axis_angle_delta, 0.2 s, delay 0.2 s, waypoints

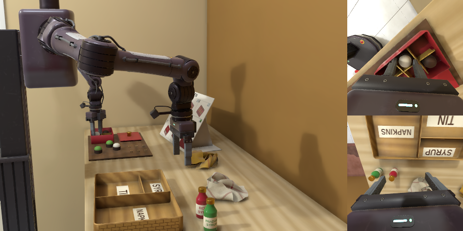R 430 -401 187, 0 0 -100, 0 100 0, 110. L 253 575 50, 0 0 -100, 76 65 0, 44. Base. Camera 58 -1581 573, 28 94 -20, 96 -28 -1

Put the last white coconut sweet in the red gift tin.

right position: 0.0 0.0 0.0; rotation: -0.11 -0.59 0.80 0.2
left position: 0.0 0.0 0.6; rotation: 0.77 -0.63 0.09 0.4; gripper: 4.4
